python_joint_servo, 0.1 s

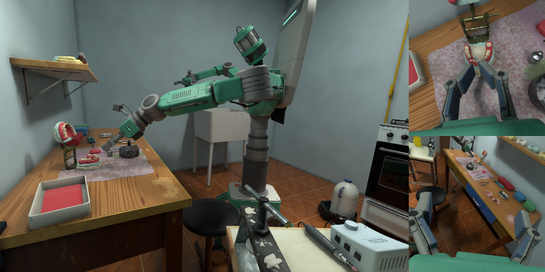R joints 145 49 20 90 24 -62 72, 548 -299 474, 17 94 -31, 98 -15 9, 116. L joints 87 71 79 88 48 37 56, 652 603 207, 75 19 -64, 25 -97 0, 9. Torso joints 215. Base. Camera 275 1230 391, 6 -98 -20, -100 -7 4
right.servo_j([2.534, 0.847, 0.352, 1.565, 0.427, -1.088, 1.260])
right.gripper.move(0.116)
left.servo_j([1.515, 1.243, 1.376, 1.528, 0.842, 0.644, 0.972])
left.gripper.move(0.009)
torso.move(0.215)
base.move(0.000, 0.000, 0.000)

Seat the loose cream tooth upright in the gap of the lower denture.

right.servo_j([2.535, 0.848, 0.352, 1.566, 0.427, -1.089, 1.260])
left.servo_j([1.552, 1.128, 1.323, 1.308, 1.193, 0.497, 0.563])
left.gripper.move(0.007)
